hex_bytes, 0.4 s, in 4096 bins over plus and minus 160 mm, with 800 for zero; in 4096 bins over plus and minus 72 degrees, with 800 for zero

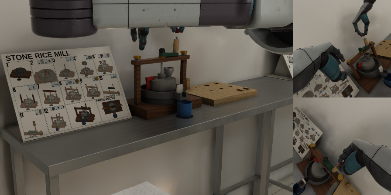R 129 86 1514, -8 100 -2, -87 -6 48, 6, tips 21 44 153, 34 70 155, 9 71 154. L -24 114 1266, -3 91 42, 24 41 -88, 40, tips 22 -28 153, 34 -89 155, 9 -88 154. Base. Camera 419, 0 25 97, 100 0 0

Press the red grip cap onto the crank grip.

7FD7FD83E7F58087F1FFF800800800800800800800800800800800800800800800A94800800800800800800800800800800800800
